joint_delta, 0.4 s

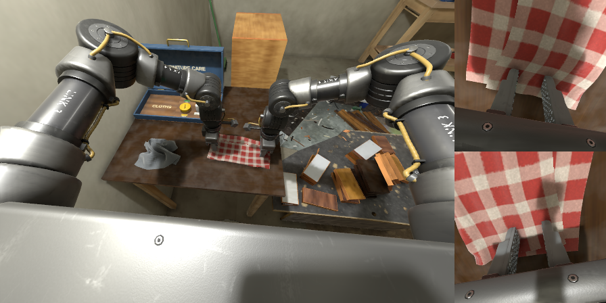R joints 94 14 -118 100 -63 -1 -94, 491 -119 14, 1 0 -100, 100 -1 1, 30. L joints 96 9 -121 95 -59 4 85, 505 95 14, -1 0 -100, -100 1 1, 30. Torso joints 708. Head 5 58. Camera 118 6 589, 53 5 -85, 9 -100 0

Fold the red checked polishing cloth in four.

R499497499485502506489500 L497498498482502507487500
